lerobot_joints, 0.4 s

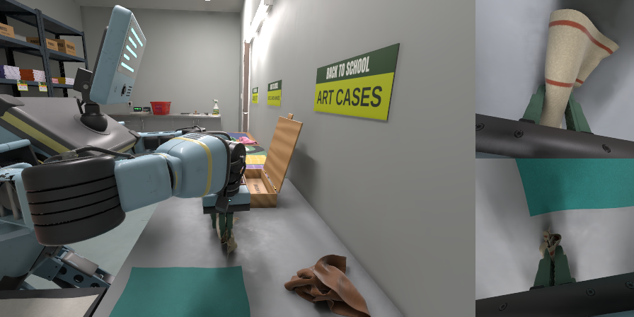R joints 141 41 -100 100 105 -83 -40, 535 -183 67, 0 11 -99, -99 -12 -1, 3. L joints 129 3 -90 79 95 -85 -8, 524 -70 32, 1 -9 -100, 99 11 0, 30. Torso joints 274. Base. Camera 524 -751 398, 7 97 -23, 100 -6 2
{"right_j1.pos": 140.8, "right_j2.pos": 41.4, "right_j3.pos": -100.2, "right_j4.pos": 100.2, "right_j5.pos": 105.1, "right_j6.pos": -82.9, "right_j7.pos": -39.5, "right_grip.pos": 3, "left_j1.pos": 129.4, "left_j2.pos": 3.1, "left_j3.pos": -90.5, "left_j4.pos": 79.1, "left_j5.pos": 95.1, "left_j6.pos": -85.2, "left_j7.pos": -7.9, "left_grip.pos": 27, "t1.pos": 274.4, "forward.pos": 0.0, "left.pos": 0.0, "turn_left.pos": 0.0}

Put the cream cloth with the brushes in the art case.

{"right_j1.pos": 141.3, "right_j2.pos": 41.4, "right_j3.pos": -99.6, "right_j4.pos": 99.9, "right_j5.pos": 105.6, "right_j6.pos": -83.8, "right_j7.pos": -39.7, "right_grip.pos": 4, "left_j1.pos": 130.9, "left_j2.pos": 1.8, "left_j3.pos": -90.0, "left_j4.pos": 77.3, "left_j5.pos": 96.1, "left_j6.pos": -87.7, "left_j7.pos": -7.9, "left_grip.pos": 23, "t1.pos": 274.4, "forward.pos": 0.1, "left.pos": 0.1, "turn_left.pos": 0.0}
